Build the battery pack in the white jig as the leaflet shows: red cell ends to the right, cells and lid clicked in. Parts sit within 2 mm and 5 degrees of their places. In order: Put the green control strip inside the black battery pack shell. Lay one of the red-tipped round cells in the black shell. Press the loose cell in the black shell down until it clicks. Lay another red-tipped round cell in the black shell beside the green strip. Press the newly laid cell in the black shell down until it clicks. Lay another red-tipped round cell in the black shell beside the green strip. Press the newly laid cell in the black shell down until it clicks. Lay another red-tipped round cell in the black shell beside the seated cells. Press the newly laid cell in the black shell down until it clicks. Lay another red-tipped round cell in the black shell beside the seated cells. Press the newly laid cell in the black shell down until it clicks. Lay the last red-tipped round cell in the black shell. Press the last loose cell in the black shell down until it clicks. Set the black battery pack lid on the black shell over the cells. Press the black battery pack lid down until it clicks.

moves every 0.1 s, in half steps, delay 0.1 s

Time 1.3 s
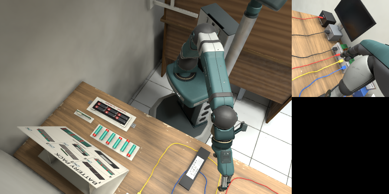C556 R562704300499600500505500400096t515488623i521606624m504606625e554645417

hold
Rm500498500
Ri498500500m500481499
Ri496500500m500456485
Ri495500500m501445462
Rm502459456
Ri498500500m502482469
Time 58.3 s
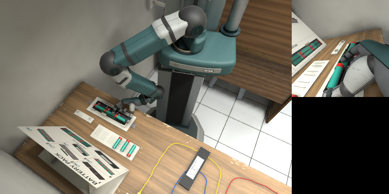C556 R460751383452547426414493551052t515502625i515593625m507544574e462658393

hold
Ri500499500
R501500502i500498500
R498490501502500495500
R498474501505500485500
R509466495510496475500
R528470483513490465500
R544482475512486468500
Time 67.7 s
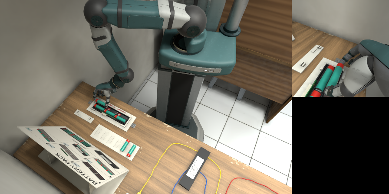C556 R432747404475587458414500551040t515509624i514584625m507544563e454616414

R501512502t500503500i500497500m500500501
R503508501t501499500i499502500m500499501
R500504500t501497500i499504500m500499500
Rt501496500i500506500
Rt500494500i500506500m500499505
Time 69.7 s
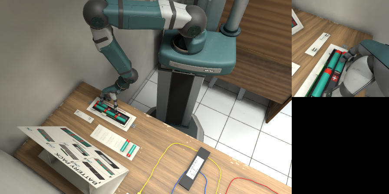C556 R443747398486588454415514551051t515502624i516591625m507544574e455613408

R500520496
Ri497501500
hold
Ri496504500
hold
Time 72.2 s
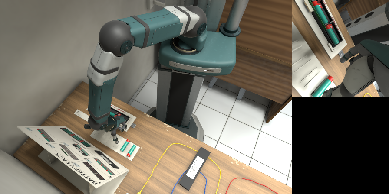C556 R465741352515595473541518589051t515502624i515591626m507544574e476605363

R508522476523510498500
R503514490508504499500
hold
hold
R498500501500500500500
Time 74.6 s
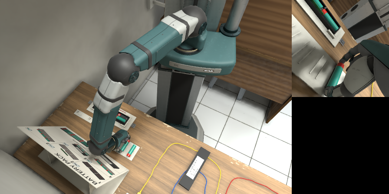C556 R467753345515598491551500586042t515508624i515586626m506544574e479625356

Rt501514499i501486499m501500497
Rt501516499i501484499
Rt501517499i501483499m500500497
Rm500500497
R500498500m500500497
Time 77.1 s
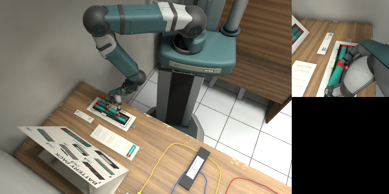C556 R450742390476577441420519557040t515510624i515584625m506545563e456614400

R493514526521488533500
R495512517512494521500
R498508507506498511500
R499504503
hold
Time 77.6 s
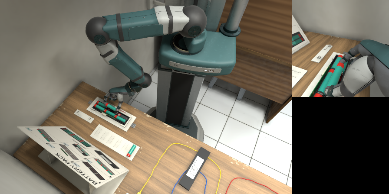C556 R448745396463577448414493551040t515510624i515584625m506545563e453629405

hold
R500512500
R499522498499500498500
R499524498
R499520498t500513499i501487499
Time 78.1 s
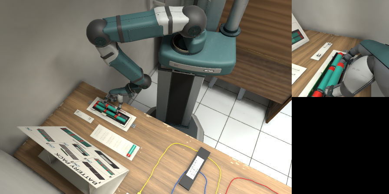C556 R447748396464577448414494551040t515510624i515584625m506545563e453631405

R500514500t500504500i500496500
R500508500t500499500i500501500
Rt500497500i499504500
Rt500496500i499506500
Rt501494500i499509500m500499505
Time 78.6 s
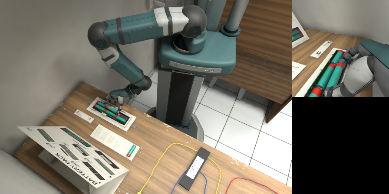C556 R448750396463577448414493551043t515506624i516584625m506545563e454634405

Rt501495500i499510500m500498507
Rt500498500i498510499m500498508
Rm500500506
R500500500i497506499m500501504
R500486500497502492500
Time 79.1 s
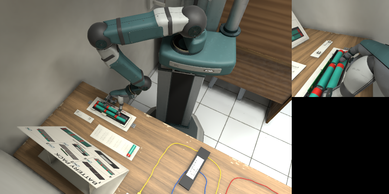C556 R448750396463577448414493551051t515502624i516593625m506543572e454634405

R501472497494506485500
R517468487490504480500i500497500m500500501
R536474476492502477500i501495500
R547490472493498481500
R547504472495496487500
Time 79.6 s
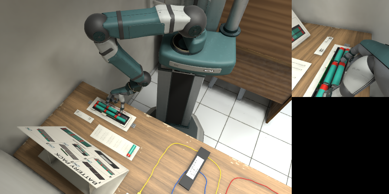C556 R453744392474579444415509553051t515502624i514593625m506543574e454623403

R530514483497496492500
R510518492
R501520497
R499520498i500499501
R499522496
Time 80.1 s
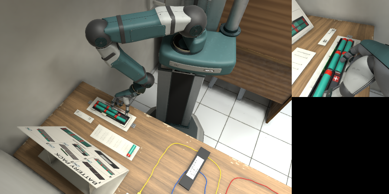C556 R459748390478579443415513551051t515502624i516592625m506543574e455626398

R500520496
R499520492
hold
Ri497502500
Ri496503499
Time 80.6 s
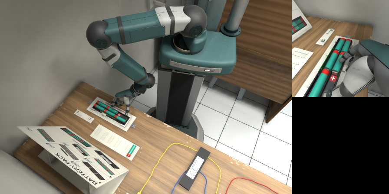C556 R459749391476579443415511551049t515502624i518589626m506543574e454629400

R498514484i496504499
R498506484i495504499
R499496481500496494500
R502482470505486496500i496503500
R506468457512474498500i498502500
R514468446519462499500i501499500
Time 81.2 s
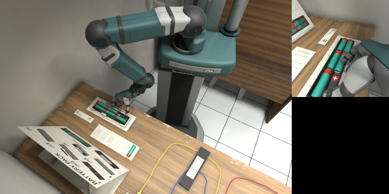C556 R459747389480580444413512548051t515502624i513593625m506543574e455626397

R517476436524452502500i503498500
R517484432527446505500
R519490431526446507500
R519496431526446507500
R519498431524446508500
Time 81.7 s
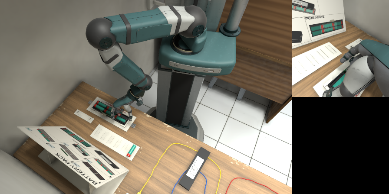C556 R463742374498591459400502508051t515502624i515591625m506543574e462613382

R521500430524446508500
R522502432523446511500
R524502432523446511500
R526504433523448511500
R526506431522446513500
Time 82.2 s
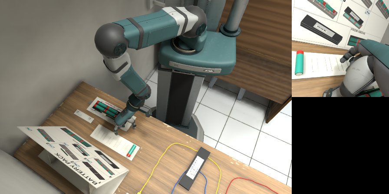C556 R469742357504598483409497458051t515502624i515591625m506543574e472607367

R526506433520446514500
R525508435520448514500
R525510442518452513500
R521510454512464510500
R514508469507478506500
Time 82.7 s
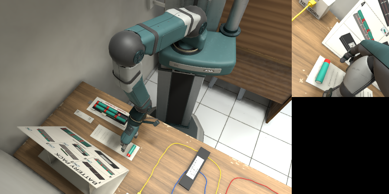C556 R475744341494600503440499420051t515502624i515591625m506543574e484605356

R507504485503490503500
hold
hold
R502500499500500500500
R502502499
R499516498
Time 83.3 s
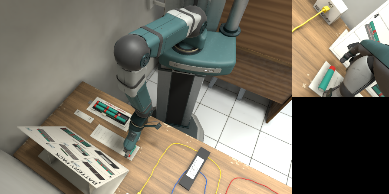C556 R477745337491599505449500414051t515502624i515591625m506543574e487605353

R499530498
R499532498
R499530498t500506500i500494500
R500522500t500510500
R500512500t500505500i500494500
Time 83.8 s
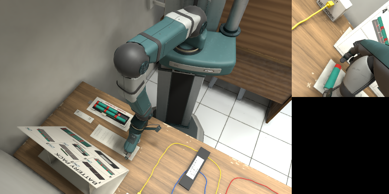C556 R477752337491599505449500414049t515503624i515590625m506543574e486612352

R500504500t500504500i500494500
Ri500496500
Rt501509500i501491500m500500498
Rt501515499i501485499m500500497
Rt501516499i501484499m500500497
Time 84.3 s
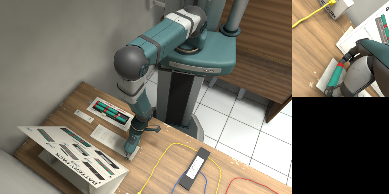C556 R477753337491599505449500414040t515509624i515584625m506544573e486613351

Rt501517499i501483499m500500497
Rm500500497
Rm500500497
Rm500500497
R500494500
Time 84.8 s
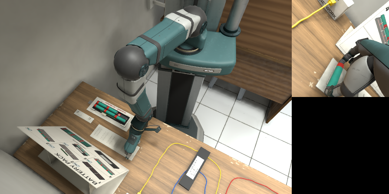C556 R477753337491599505449500414039t515509625i515584625m506544568e486613351

R499484503m500500497
R497466514495510498500
R493452528487524494500t501517498m500500497
R486454543478538493500
R481466558471548491500
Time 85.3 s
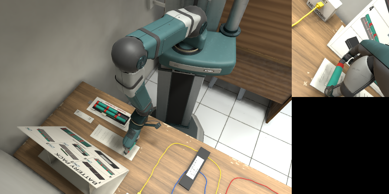C556 R476745340494600500439496421039t515510624i515584625m506544564e485608354

R479478565467552491500m500501499
R480486567465552492500
R482494566465552492500
R483498568464552494500
R483502568464552494500
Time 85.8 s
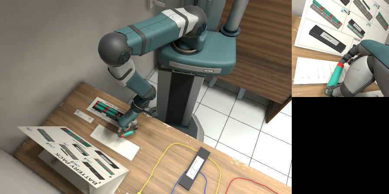C556 R471740356495596471409484462040t515510624i515584625m506545563e473612364

R483504568462552495500
R485506569461550498500
R487508569461548499500
R488512566460548500500
R488514566458548501500
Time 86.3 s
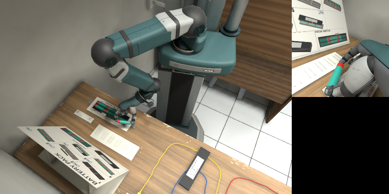C556 R466741373479580444402484513040t515510624i515584625m506545563e462630378

R489516564460544502500
R492516558465538502500
R494514543474528503500
R497512527484516502500
R499508513494508500500
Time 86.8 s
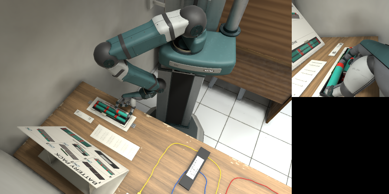C556 R463744386457560432413493549040t515510624i515584625m506545563e458648394

hold
hold
hold
R498512501498502501500
R498524501496502501500
R500524500
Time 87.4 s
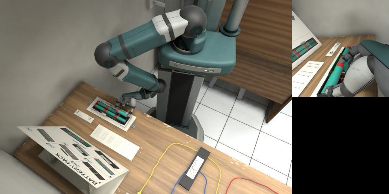C556 R463746387455558432414494551040t515510624i515584625m506545563e458650396

R500518500t500513499i501487499
R500514500t500504500i500496500
R500510500t500499500i500501500
Rt500497500i499503500
Rt500496500i499506500
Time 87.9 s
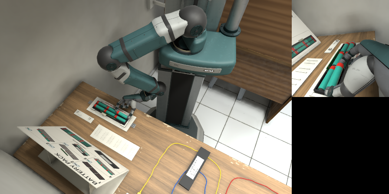C556 R463750387454557432415493552042t514508624i516584626m506545563e459655396

Rt501494500i499508500m500499505
Rt501495500i498510499m500498507
Rt501497500i498509499m500499508
Rt501500500i498507499m500500506
R500498500t500501500i498506499m500501504
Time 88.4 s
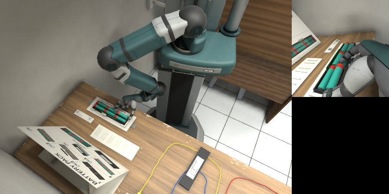C556 R463751387454557432415493552051t515501624i516591626m506543570e460655396

R500484500499502492500
R501470497496502484500i499500500
R519468487496498478500i500496500m500500501
R538476477497494474500i501495501
R548490474498490477500
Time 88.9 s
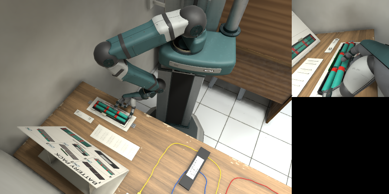C556 R465746386460560431415503552052t515502624i514595625m506544574e458647394

R546504474499488485500
R528514483
R511518494
R504518499
R502520499
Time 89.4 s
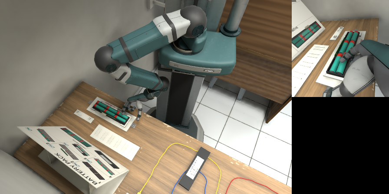C556 R474747382472563428412513546051t515502624i516592626m506544574e460646386

R499522498
R499522498
Ri495499499
Ri493500499
R501514491i491500499
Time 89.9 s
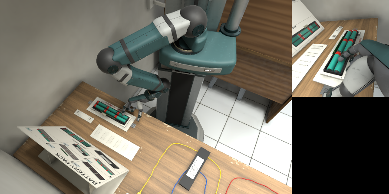C556 R474749383470563428412511546050t515502624i521590626m506544574e461650387

Ri491501499
Ri490501499
R502510493i490501499
R502502493i489501499
R506486481499496485500t500505500i494494500
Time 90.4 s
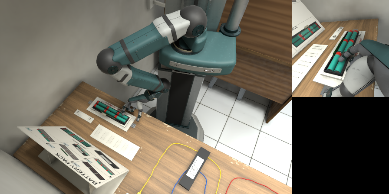C556 R474749382470563428412510546050t515502624i519590625m506544574e461650387

R513466461499490475500i497494500
R524456433503482463500t500505500i501494500
R541460404510474452500t500503500i502498500
R559470389516470445500t500509500i501493500m500500498
R575480385524470444500t500501500i500499500m500500501
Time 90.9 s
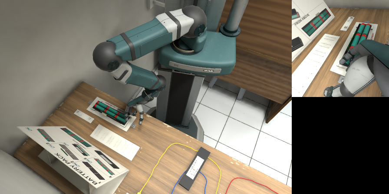C556 R480742369495569428412531536042t515508624i515585625m506544574e466626371

R588488391531470450500i500501500m500500501
R599492399536470454500m500500501
R610494406543472461500
R617498414548474467500
R626500426549474476500
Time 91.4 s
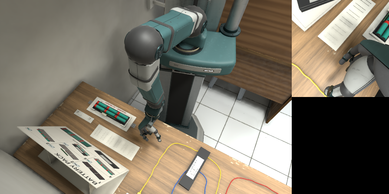C556 R505739343544578456424559529040t515509624i515584625m506544574e499595349

R631502439551474483500
R633504451552474491500
R634506463552474498500
R632508477553472504500
R633510489550472509500
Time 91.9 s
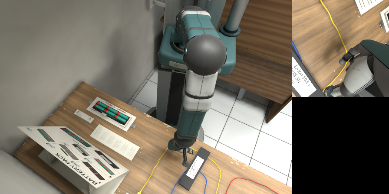C556 R542740331559581506424552539040t515509624i515584625m506544574e535595339

R632512500549472516500
R635512512546472521500
R632514523544472526500
R625514533538472528500
R600512533529476526500
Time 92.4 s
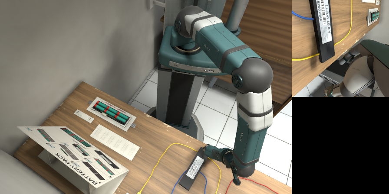C556 R578742335536576554408519534041t515509624i515584625m506544574e570616339

R567510526520484518500
R533508515510490511500
hold
R499502498502500499500
hold
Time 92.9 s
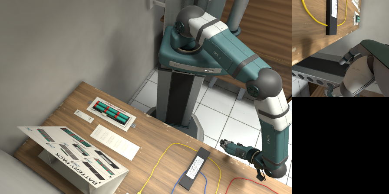C556 R594744342516570569403499523041t515509624i515584625m506544574e585633346

hold
B501500496
B503500485
R497500499 B506500468
B510500453
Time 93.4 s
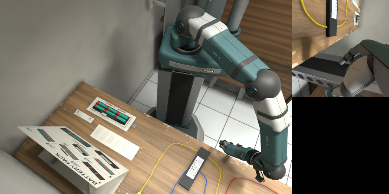C556 R593744340517570569403500524041t515509624i515584625m506544574e584633345

R495500498 B513499442
B514499434
R497500499 B514499431
B514499433
B513499440
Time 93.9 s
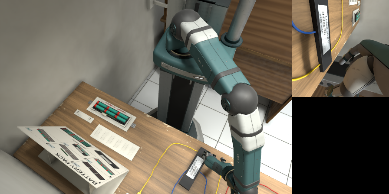C556 R569744325532570564411500545041t515509624i515584625m506544574e561633331

B510499450
B507500463
B505500479
R503500501
R504500500
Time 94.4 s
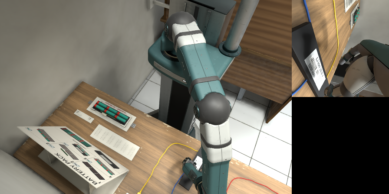C556 R549744317542570557420500560041t515509624i515584625m506544574e542633324

hold
hold
hold
R504520499498500501500
R508538497
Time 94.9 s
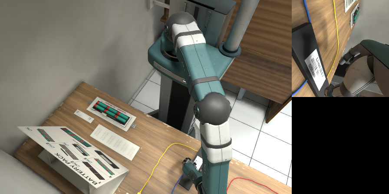C556 R550744317542570558419500559041t515509624i515584625m506544574e543633324

R506538498498498501500
R502530499
R500528500
R500526500t500501500i500499500
R500520500t500506500i500495500m500500499
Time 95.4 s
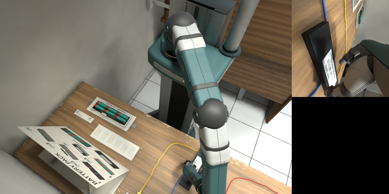C556 R551753316541571557419500559041t515509624i515584625m506544574e544643326

R498512501t500504500i500496500m499500500
R498506501t500506500i500494500m500500499
Rt501512499i501489499m500500497
Rt501500500i500501500m500500501
Rt501500500i500498500m500500501
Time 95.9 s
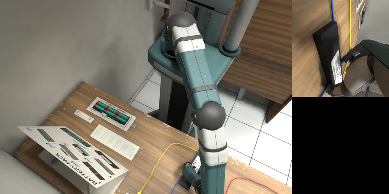C556 R551756316541571557419500559032t515514624i515579625m506544573e544646326

Rt501506499i501492499m501500500
Rt501513498i501485498m500500497
Rt501516498i501484498
Rt501517498i501483498m500500497
Rm500500497
Rm500500497
Rm500500497
hold
Rm500500497
R500494500
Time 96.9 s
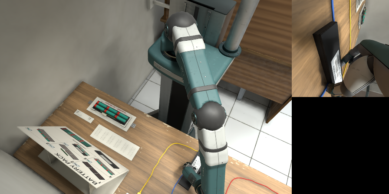C556 R551756316541571557419500559031t515515624i515577625m506544567e544646326

R498482501m500500497
R485458501495500493500
R469436503492500484500
R443426506483498470500m500501499
R419432511472494459500
